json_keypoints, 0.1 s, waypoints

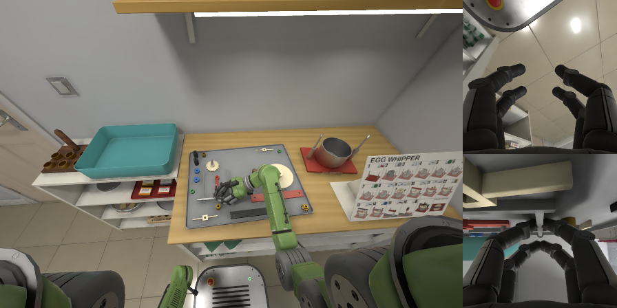R 432 31 891, -5 81 -58, -100 -6 0, 2, tips 18 -8 146, 18 9 146, -18 5 146, -18 -5 146. L 130 255 509, -9 24 -97, -83 51 21, 40, tips 18 28 147, 18 -28 147, -18 -28 147, -18 28 147. Base. Camera 108 -5 1583, 64 -4 -77, -7 -100 0
{"right": {"points": [437.3, -66.4, 961.5, 442.6, 31.5, 891.4, 421.1, 30.3, 891.4], "thumb": [18.4, -8.3, 146.3], "index": [18.4, 9.3, 146.0], "middle": [-18.4, 5.0, 145.6], "ring": [-18.4, -4.6, 145.6]}, "left": {"points": [141.3, 226.5, 624.7, 104.9, 270.5, 514.9, 154.9, 240.0, 502.5], "thumb": [18.4, 28.1, 146.7], "index": [18.4, -27.8, 146.5], "middle": [-18.4, -27.8, 146.5], "ring": [-18.4, 27.7, 146.5]}, "base": [0.0, 0.0, 0.000]}

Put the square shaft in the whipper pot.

{"right": {"points": [437.3, -65.4, 969.4, 442.5, 31.4, 898.0, 422.5, 30.4, 898.0], "thumb": [18.4, 6.7, 138.3], "index": [18.4, -12.7, 135.0], "middle": [-18.4, -13.0, 134.6], "ring": [-18.4, 13.4, 134.6]}, "left": {"points": [141.2, 226.5, 624.6, 105.4, 270.3, 514.8, 154.3, 240.4, 502.5], "index": [18.4, -27.6, 146.7], "middle": [-18.4, -27.6, 146.7], "ring": [-18.4, 28.3, 146.7]}}
